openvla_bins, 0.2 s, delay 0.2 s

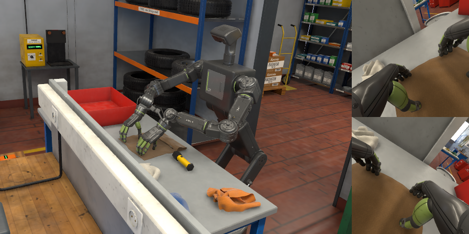R -238 118 1898, 1 98 21, -81 13 -57, 76, tips 15 2 125, 21 94 126, 4 92 125, -12 92 122, -27 91 108. L -151 167 1791, -19 86 47, 82 -13 56, 74, tips 15 -3 124, 21 -91 125, 4 -94 125, -12 -91 122, -27 -90 109. Base. Camera 1670, 8 -93 -36

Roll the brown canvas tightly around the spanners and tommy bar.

129 128 129 128 128 129 174 128 130 128 128 125 128 128 127 128 128 126 128 128 126 128 130 128 129 128 128 128 174 128 128 128 128 129 128 128 130 129 128 128 128 128 129 128 128 128 128
